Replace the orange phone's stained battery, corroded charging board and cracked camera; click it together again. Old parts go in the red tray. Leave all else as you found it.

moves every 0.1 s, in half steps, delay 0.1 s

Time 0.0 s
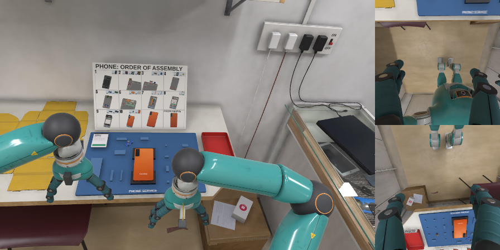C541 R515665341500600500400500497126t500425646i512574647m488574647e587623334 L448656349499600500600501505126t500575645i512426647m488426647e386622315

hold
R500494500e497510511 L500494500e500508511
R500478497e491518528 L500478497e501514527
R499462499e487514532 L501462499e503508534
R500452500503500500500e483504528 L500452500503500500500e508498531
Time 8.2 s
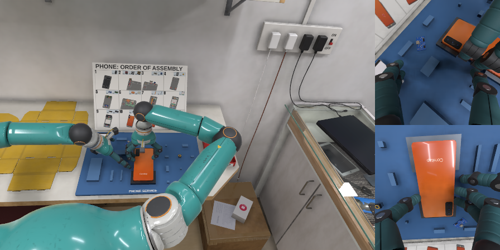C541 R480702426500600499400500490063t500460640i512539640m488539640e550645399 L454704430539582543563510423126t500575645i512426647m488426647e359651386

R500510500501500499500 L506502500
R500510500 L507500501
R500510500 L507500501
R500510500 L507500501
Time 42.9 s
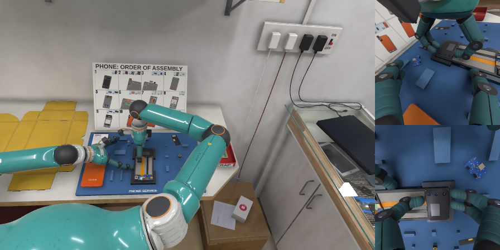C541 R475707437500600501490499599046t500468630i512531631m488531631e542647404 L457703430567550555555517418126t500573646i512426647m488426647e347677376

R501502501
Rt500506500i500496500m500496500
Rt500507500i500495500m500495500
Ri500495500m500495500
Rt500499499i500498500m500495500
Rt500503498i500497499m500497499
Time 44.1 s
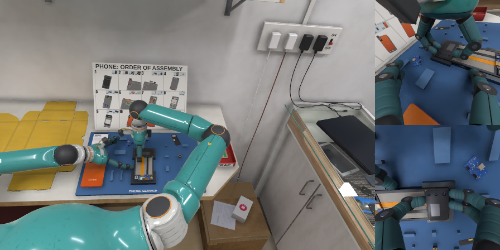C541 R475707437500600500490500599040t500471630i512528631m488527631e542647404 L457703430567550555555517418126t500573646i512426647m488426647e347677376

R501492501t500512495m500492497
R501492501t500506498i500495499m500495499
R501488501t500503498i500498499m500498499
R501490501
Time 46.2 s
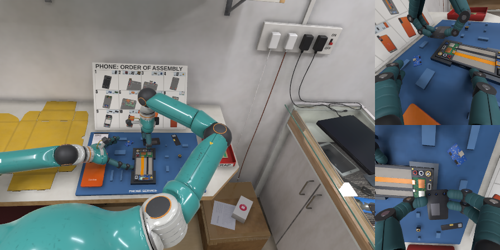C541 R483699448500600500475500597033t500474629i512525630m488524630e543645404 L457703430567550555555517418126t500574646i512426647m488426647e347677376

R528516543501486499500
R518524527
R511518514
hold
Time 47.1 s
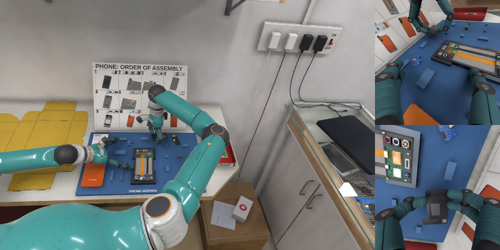C541 R489703458501600501465500594033t500474629i512525630m488524630e541648405 L457703431567550555555517418126t500574646i512426647m488426647e347677376

R501526501e501502499
R501522501t500504499i500497499m500497499e501502499 Lt500502499
R500516500499498501500m500496499
R501514499m500497499 Lt500501500
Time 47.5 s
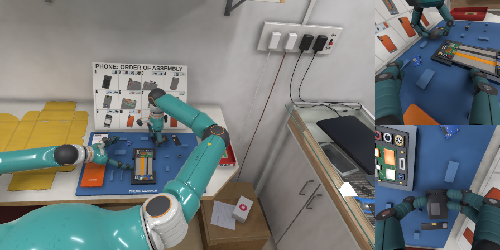C541 R489707458500600501465499594033t500474630i512524631m488524631e542648404 L457703431567550556555517418126t500574645i512426647m488426647e347677376

R501506501
R501506501
Rt500501500i500500499m500500499
R503502500t500495501i500505501m500505501
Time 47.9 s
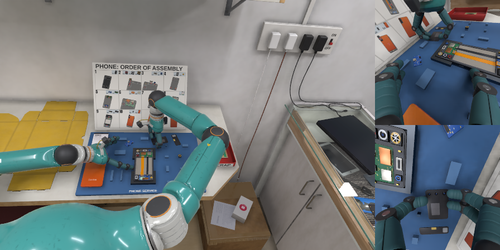C541 R489709458500600500464500593032t500475630i512524631m488524631e542649405 L457703431567550555555517418126t500574646i512426647m488426647e347677376

Rt500492501i500508501m500508501
Rt500491501i500508502m500508502
Rt500492501m500506501
Rt500494501m500504501
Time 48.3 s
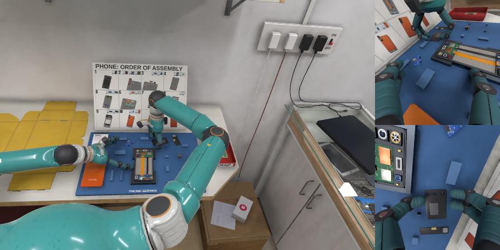C541 R489709458500600500464499593046t500468630i512531632m488531632e542649404 L457703431567550555555517418126t500574646i512426647m488426647e347677376

Ri500502500
Rt500495504i500504503m500505503
R501502501i500504503m500505504
R501500501m500505503
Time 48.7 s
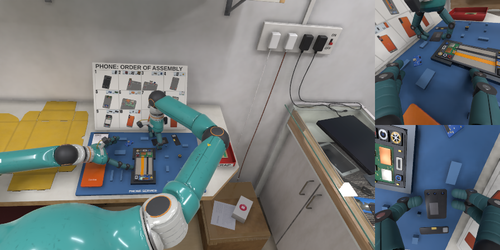C541 R489709458500600501464499593053t500464632i512534633m488534633e542649405 L457703431567550555555517418126t500574646i512426647m488426647e347677376

R501502499500500500500m500504502
hold
R503500500t500497501i500499500m500502501
R501494501 Lt500502499
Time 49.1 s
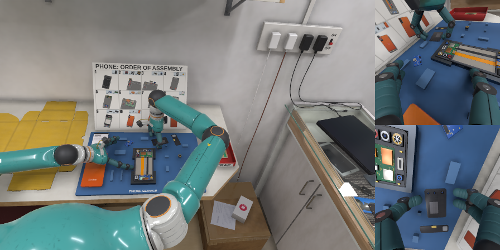C541 R489708458500600501464499593056t500464633i512536635m488537635e542649404 L457703431567550555555517418126t500574646i512426647m488426647e347677376

R501488501m500499500
R501482501t500501500m500498499
R501478501t500503499m500497499
R501480501
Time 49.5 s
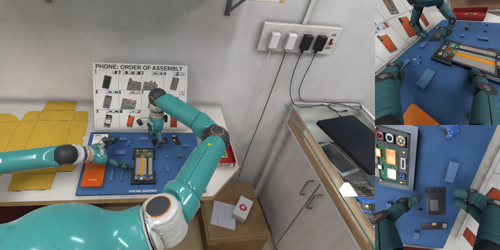C541 R489706458500600501464499593058t500461634i512535635m488537635e542648404 L457703431567550555555517418126t500574646i512426647m488426647e347677376

R503488500
hold
Lt500501500
hold
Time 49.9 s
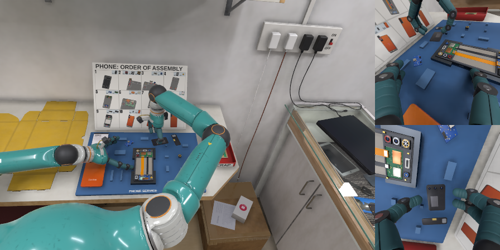C541 R489703458500600501464499593054t500464633i512535635m488535635e542647404 L457703431567550555555517418126t500574646i512426647m488426647e347677376

hold
R500486497500506500500t500508496i500492496m500492496
R497472492500516500500t500511496i500488496m500488496 Lt500501499
R493478482500540500500t500510497m500489497
R490492473500566500500i500491499m500491499
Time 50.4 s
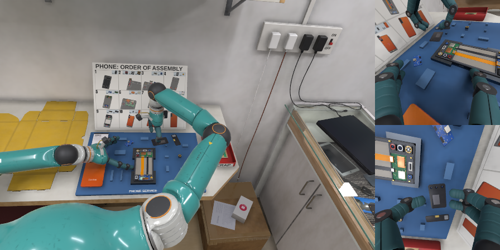C541 R488699456500600501479499598035t500473630i512525631m488525631e542645404 L457703431567550555555517418126t500574646i512426647m488426647e347677376

R487500467500576500500t500504500i500489499m500489499e510490493
R489502466500578503500t500507500i500494499m500494499e514488492
R489500466500578503500t500509500i500495500m500495500 Lt500501500
R487500465499578501500t500499500i500499500m500499500
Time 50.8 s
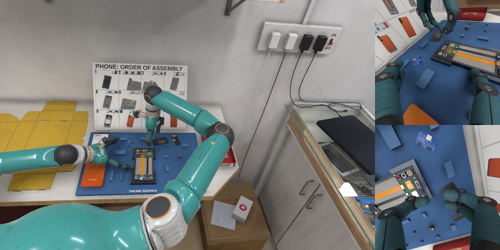C541 R486699449500600502530498595021t500479630i512517630m488517631e544643403 L457703431567550555555516418126t500574645i512426647m488426647e347677376

R486498466500578500500t500500499i500496499m500496499 Lt500501500
R487502465497580500500t500503500i500498500m500498500 Lt500500501
R489502466499580501500
R489500466500578500500t500501500i500499500m500499500e504492496
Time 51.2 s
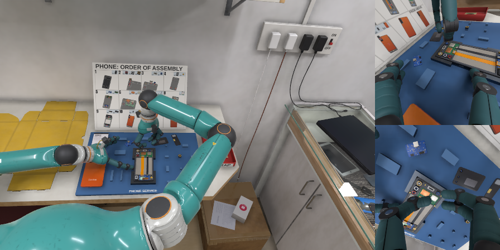C541 R482699441501600501583498556014t500483630i512514630m488514630e546643402 L457703431567550555555517418126t500574646i512426647m488426647e347677376

R489502466499578501500t500503498i500497499m500497499e499490499
R487504467499574501500t500501500i500499500m500499500e497492500 Lt500500499
R489510469497548500500t500503499i500498499m500498499 Lt500501499
R489510472499522501500t500500501i500501501m500501501
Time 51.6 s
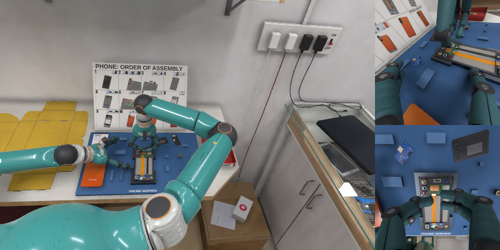C541 R480699434502600501599498511011t500485629i512513630m488512630e546641401 L457703430567550555555517418126t500574646i512426647m488426647e347677376

R494508483 Lt500502499
hold
Ri500501500m500501500
Lt500502499
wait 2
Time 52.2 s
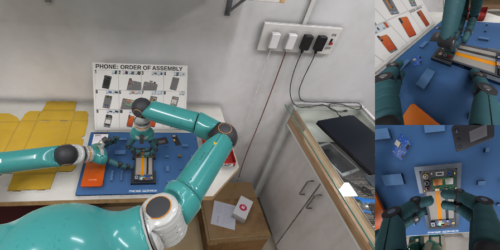C541 R478700431501600500600499506012t500485629i512514631m488514631e546642401 L457703431567550555555517418126t500575645i512426647m488426647e347677376

R504514499
R506526497499498499500
R506526500
R503522500 Lt500501500
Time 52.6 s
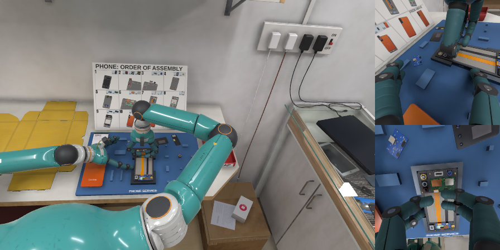C541 R479704431502600500600498507012t500485629i512514631m488514631e546643401 L457703431567550555555517418126t500575645i512426647m488426647e347677376

R503516500
R503512500
Lt500501500
hold
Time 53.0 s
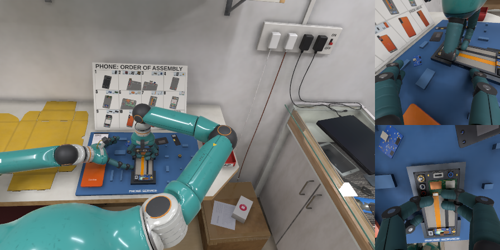C541 R479707431502600500600498507012t500485629i512514630m488514631e547645401 L457703431567550555555517418126t500574646i512426647m488426647e347677376

Rt500504500i500496500m500496500
Rt500505500i500495500m500495500
Rt500502500m500495500 Lt500501499
R503502500t500499500i500495501m500495500
Ri500495500m500495500
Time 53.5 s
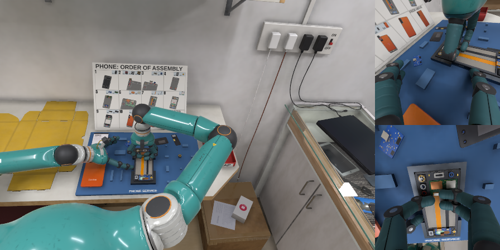C541 R479707431502600500600498507005t500487630i512510630m488510631e546645401 L457703431567550555555517418126t500574646i512426647m488426647e347677376

Rt500500499i500498500m500498500 Lt500501499
Rt500504498i500499499m500499499 Lt500501500
Rt500507497i500498498m500498498
Rt500508496i500496497m500497497
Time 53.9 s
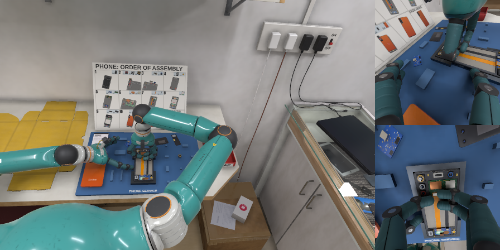C541 R479707431502600500600498507003t500486630i512508631m488505630e547645401 L457703431567550555555517418126t500574646i512426647m488426647e347677376

R501500501
R503498500t500508496i500493497m500497499 Lt500501500
R504496501 Lt500501500
R503496503t500505497i500494497m500499500 Lt500501500
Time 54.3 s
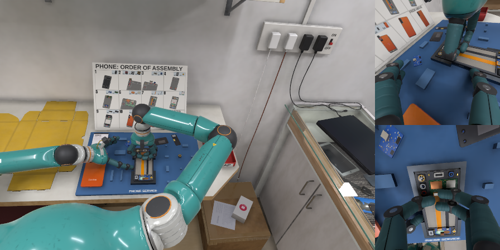C541 R479706430502600500600498507001t500488630i512509632m488502628e547644401 L457703431567550555555517418126t500574646i512426647m488426647e347677376

R504498501t500501499i500498498m500501500 Lt500500499
Rt500499500i500500499m500502500
Rt500497500i500502499m500504500
R501500501t500496500i500504500m500505500
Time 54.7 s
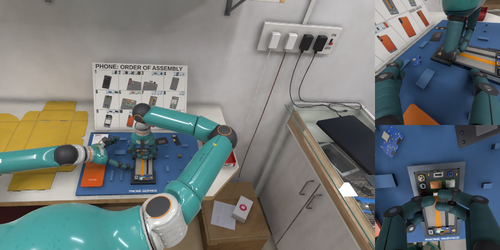C541 R479706431502600500600498507003t500486630i512509631m488504628e547644401 L457703431567550555555517418126t500574645i512426647m488426647e347677376

Rt500495500i500505500m500505500 Lt500500501
Rt500497500i500506500m500509502
Rt500499499m500508502 Lt500499501
Rm500507502
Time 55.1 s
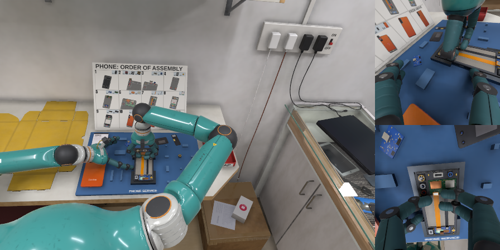C541 R479706431502600500600498507014t500482630i512515631m488512629e547644401 L457703430567550555555517418126t500574646i512426647m488426647e347677376

hold
R503500500
R501492499
R501484496t500501500
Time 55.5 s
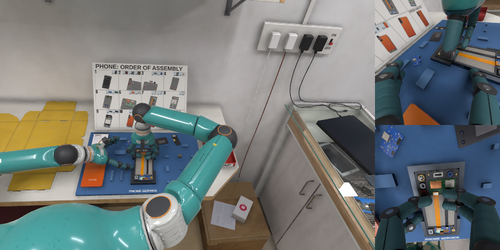C541 R479705430502600500600498507017t500482629i512516631m488516630e547644401 L457703430567550555555516418126t500573646i512426647m488426647e347677376

R503486486500498500500
R504492476500496500500
R504496473501494499500
R504500476
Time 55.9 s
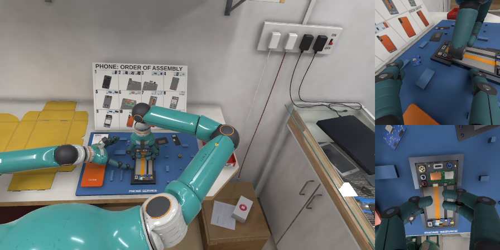C541 R480703426503600500599497510016t500483629i512516631m488516630e548643400 L457703430567550555555517418126t500573646i512426647m488426647e347677376

hold
hold
R501500501
hold
hold
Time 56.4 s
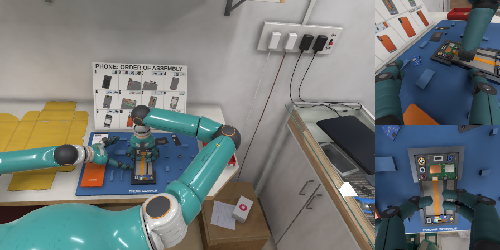C541 R480703424503600500599497510016t500483629i512516631m488516630e549642400 L457703430567550555555517418126t500573646i512426647m488426647e347677376

hold
R501512501499500501500
R500522500499502501500
R501522499
R503516500
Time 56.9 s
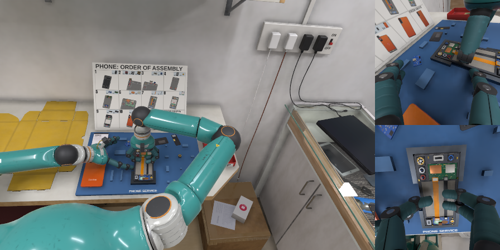C541 R480706424502600500600498509016t500483629i512516631m488516630e549644400 L457703430567550555555517418126t500573646i512426647m488426647e347677376

R501512501
R501510501
hold
hold
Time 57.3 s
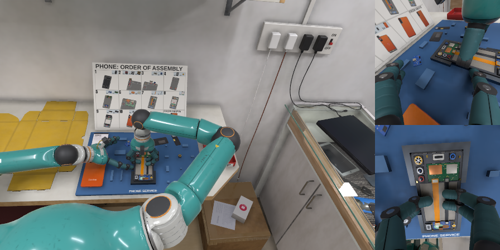C541 R480708424502600500600498509015t500483629i512516630m488516630e549645400 L457703430567550555555517418126t500573646i512426647m488426647e347677376

Rt500503500i500496500m500496500
Rt500504500i500495500
Rm500495500
Rt500503501i500495501m500496501
Rt500498501i500496501m500496501
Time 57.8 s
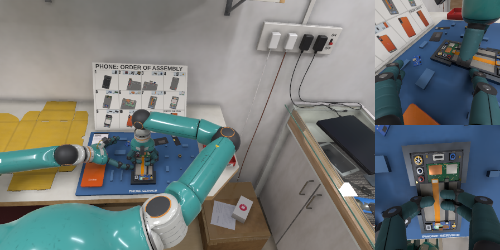C541 R480708424502600500600498509009t500486629i512512630m488512630e549645400 L457703430567550555555517418126t500573646i512426647m488426647e347677376

Ri500495500m500495500
Ri500495500m500495500
Rt500501500i500499500m500500499
Rt500504499i500499499m500500499
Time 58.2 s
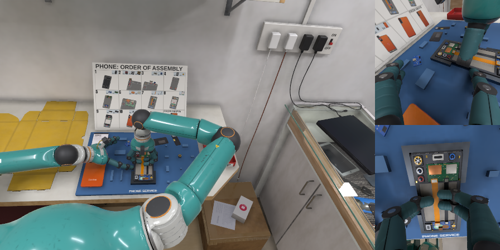C541 R480707424502600500600498509005t500485629i512507631m488507631e549645400 L457703430567550555555517418126t500573646i512426647m488426647e347677376

Rt500505498
Ri500498498m500498499
Ri500497499
hold
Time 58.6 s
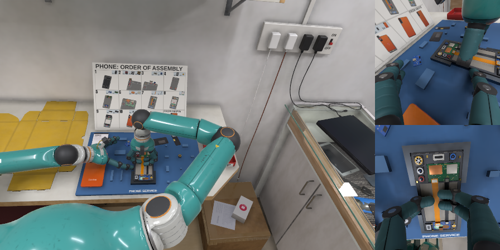C541 R480708424502600500600498509005t500486629i512508630m488508630e549645400 L457703430567550555555517418126t500573646i512426647m488426647e347677376

R503498500
R503490500
R501482501
R501476501
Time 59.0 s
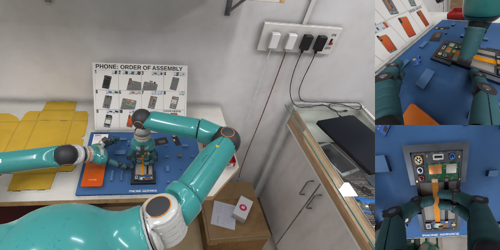C541 R480706424502600500600498509005t500486629i512508631m488508630e549644400 L457703430567550555555516418126t500573646i512426647m488426647e347677376

R501474501
R501474501
R501484501
hold
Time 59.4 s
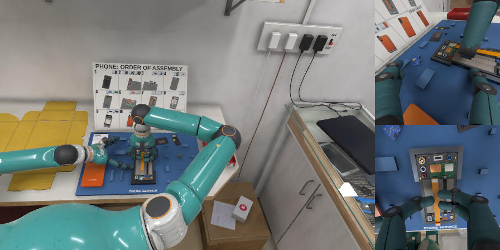C541 R480700424502600500600498509005t500486629i512508631m488508630e549642399 L457703430567550555555517418126t500573646i512426647m488426647e347677376

hold
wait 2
R514500514e504494496
R528498531e513492490
R541496550e514492489
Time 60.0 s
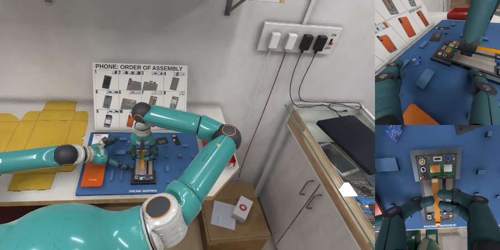C541 R481700425502600500600498509005t500486629i512508631m488508630e549641399 L457703430567550555555517418126t500573646i512426647m488426647e347677376

R552498561e514496489
R559496571e513500490
R561496572501500501500
R555500564
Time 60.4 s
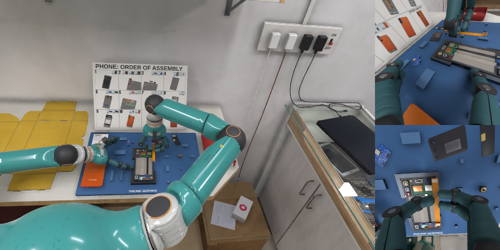C541 R493699440502600499600498509005t500486629i512508631m488508630e553640396 L457703430567550555555517418126t500573646i512426647m488426647e347676375

R545506551
R531516537
R518522524
R511516511
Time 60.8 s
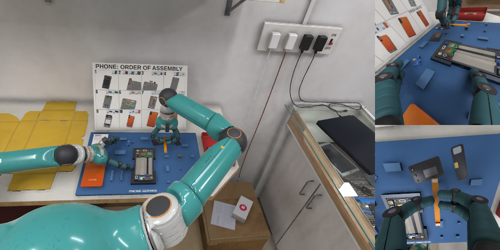C541 R501700449501600499600499509005t500486629i512508631m488508630e553642396 L457703430567550555555517418126t500573646i512426647m488426647e347676375

R504506504
hold
Rt500503499i500496497
hold
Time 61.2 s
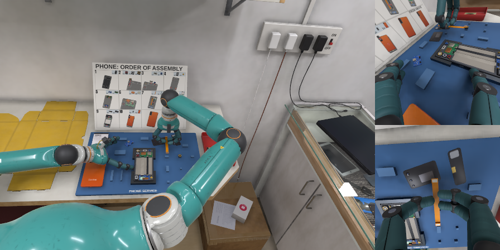C541 R502702450501600500600499509005t500486629i512508631m488508630e553643397 L457703430567550555555517418126t500573646i512426647m488426647e347676375

hold
R501512501t500502499i500499500m500498499
R500522500m500499500
R501526499t500504501i500499502m500498501
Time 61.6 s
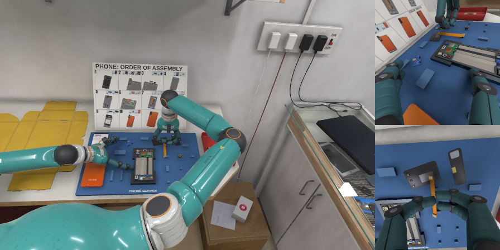C541 R502704451501600500600499509000t500489628i512505629m488506629e553644397 L457703430567550555555517418126t500573646i512426647m488426647e347676375

R503524500
R501518501t500504501
R501512501t500501500
R501508501t500502499i500498499m500498499
